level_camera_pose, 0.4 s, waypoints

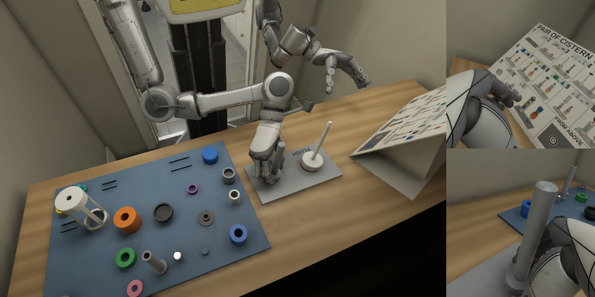R 127 564 348, 30 91 -27, -67 0 -74, 43, tips 14 22 133, 27 80 135, 6 81 135, -11 47 60. L 377 467 603, 23 46 -86, -97 0 -26, 104, tips 9 10 133, 25 -112 135, 6 -113 135, -11 -113 131. Base. Camera 600, -3 79 61, 100 3 0
R532641337530591473433500426043t500500500i500500500m500500500r500500500 L594617401523546414403500474104t500500500i500500500m500500500r500500500 B500500500

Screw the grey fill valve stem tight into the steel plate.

R531641336541591501502500400044i500501501r500498507
